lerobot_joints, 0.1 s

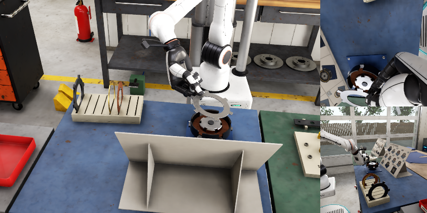R joints 41 -8 115 22 87 60, 548 -119 156, 75 64 -15, -13 -7 -99, 0, tips 22 58 176, 24 75 178, 9 64 89, -14 61 80, -31 60 72. Torso joints 349. Base. Camera 1537 -221 850, -79 -3 -61, -4 100 1
{"j1.pos": 40.9, "j2.pos": -7.8, "j3.pos": 115.0, "j4.pos": 21.6, "j5.pos": 86.6, "j6.pos": 60.0, "grip.pos": 0, "thumb_x.pos": 21.7, "thumb_y.pos": 58.4, "thumb_z.pos": 176.1, "index_x.pos": 23.7, "index_y.pos": 75.2, "index_z.pos": 178.3, "middle_x.pos": 9.0, "middle_y.pos": 64.4, "middle_z.pos": 88.6, "ring_x.pos": -14.4, "ring_y.pos": 60.6, "ring_z.pos": 79.7, "little_x.pos": -31.2, "little_y.pos": 59.5, "little_z.pos": 72.5, "t1.pos": 348.7, "forward.pos": 0.0, "left.pos": 0.0, "turn_left.pos": 0.0}

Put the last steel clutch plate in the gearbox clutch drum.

{"j1.pos": 39.3, "j2.pos": -7.1, "j3.pos": 117.0, "j4.pos": 23.6, "j5.pos": 82.9, "j6.pos": 60.9, "grip.pos": 0, "thumb_x.pos": 27.4, "thumb_y.pos": 87.7, "thumb_z.pos": 164.0, "index_x.pos": 29.2, "index_y.pos": 44.4, "index_z.pos": 163.5, "middle_x.pos": 9.0, "middle_y.pos": 64.4, "middle_z.pos": 88.6, "ring_x.pos": -14.9, "ring_y.pos": 60.6, "ring_z.pos": 78.9, "little_x.pos": -30.6, "little_y.pos": 59.4, "little_z.pos": 72.5, "t1.pos": 348.8, "forward.pos": 0.0, "left.pos": 0.0, "turn_left.pos": 0.0}
